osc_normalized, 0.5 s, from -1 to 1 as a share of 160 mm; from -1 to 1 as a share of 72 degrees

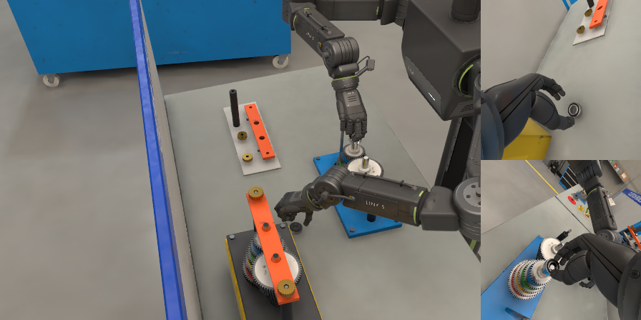R 341 88 187, 0 -1 -100, 0 100 -1, 16, tips 13 25 104, 20 54 106, 5 54 105, -8 34 56, -18 33 50. L 527 200 47, 0 0 -100, -76 65 0, 42, tips 12 -12 105, 20 -66 105, 6 -67 106, -8 -34 55, -18 -33 50. Base. Camera 756 980 1047, -10 -71 -70, -97 21 -8

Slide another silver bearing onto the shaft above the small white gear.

[-0.001, -0.004, -0.061, 0.000, 0.000, 0.000, 0.60, 0.000, 0.000, 0.000, 0.000, 0.000, 0.000, 0.000, 0.000, 0.000, 0.000, 0.000, 0.000, 0.000, 0.000, 0.000, 0.000, 0.000, 0.000, 0.000, 0.000, 0.000, -0.03, 0.000, 0.000, 0.000, 0.000, 0.000, 0.000, 0.000, 0.000, 0.000, 0.000, 0.000, 0.000, 0.000, 0.000, 0.000, 0.000, 0.000, 0.000]
